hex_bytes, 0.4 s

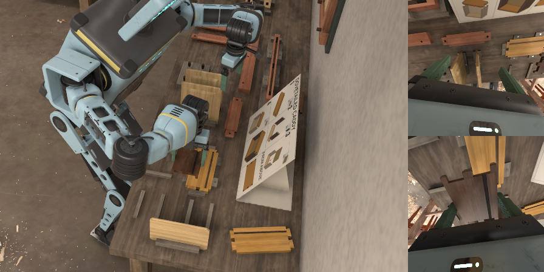R 41 1274 1112, -4 98 -18, 99 1 -17, 89. L 185 1152 1405, 0 100 0, -49 0 -87, 110. Base. Camera 1391, 5 72 69, 100 -7 0

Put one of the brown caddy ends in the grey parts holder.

497A68A2C7E68767F5480800800800800800800000800800800
